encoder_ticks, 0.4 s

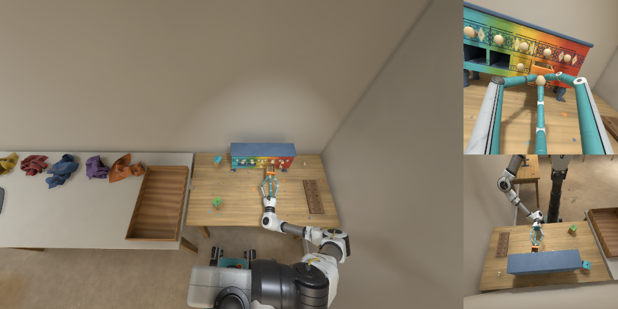R joints 34 43 -100 81 -65 -74 -115, 601 -215 927, 100 -5 0, -4 -96 -26, 16, tips 0 -15 199, 13 7 199, -13 7 199. Torso joints 528. Base. Camera 44 -4 2040, 54 5 -84, 8 -100 0
2439,2533,915,2965,1306,1203,740,16,0,-15,199,13,7,199,-13,7,199,528,0,0,2048

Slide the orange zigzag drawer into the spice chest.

2454,2544,907,2951,1286,1236,770,2,0,4,192,-11,-8,188,11,-9,187,528,0,0,2048
